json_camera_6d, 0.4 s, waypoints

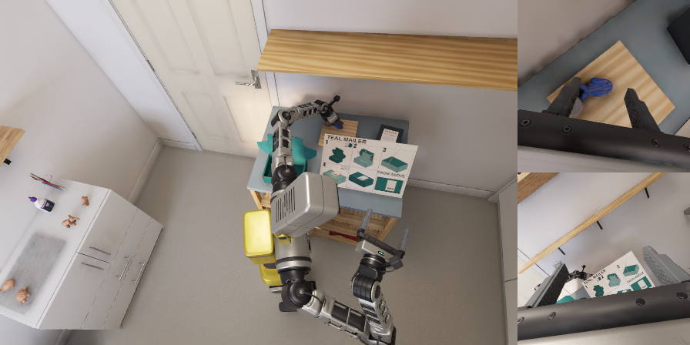R 387 152 899, 46 -79 41, 88 47 -7, 110. L 450 -306 1697, 64 16 75, 38 79 -49, 65. Base. Camera 1506, -17 -46 -87
{"right": {"position": [0.387, 0.152, 0.899], "rotation": [0.141, -0.392, -0.909, 0.878, 0.473, -0.068], "gripper": 0.110}, "left": {"position": [0.450, -0.306, 1.697], "rotation": [0.671, -0.595, -0.442, 0.375, 0.787, -0.490], "gripper": 0.065}, "base": [0.000, 0.000, 0.000]}

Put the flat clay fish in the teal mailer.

{"right": {"position": [0.388, 0.151, 0.899], "rotation": [0.142, -0.392, -0.909, 0.878, 0.473, -0.067], "gripper": 0.110}, "left": {"position": [0.484, -0.285, 1.756], "rotation": [0.679, -0.579, -0.451, 0.352, 0.796, -0.492], "gripper": 0.065}, "base": [0.000, 0.000, 0.000]}
